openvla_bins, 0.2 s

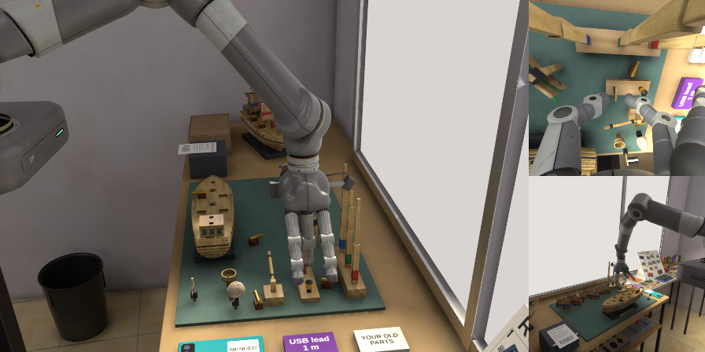R 80 150 1047, 4 94 35, 9 34 -94, 24, tips 0 -25 176, 30 125 157, 0 22 178, -30 125 157. Base. Camera 668, -3 -90 -43

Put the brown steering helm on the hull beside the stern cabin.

129 139 134 128 128 128 40 128 128 128 128 128 128 128 128 128 128 128 128 128 128 128
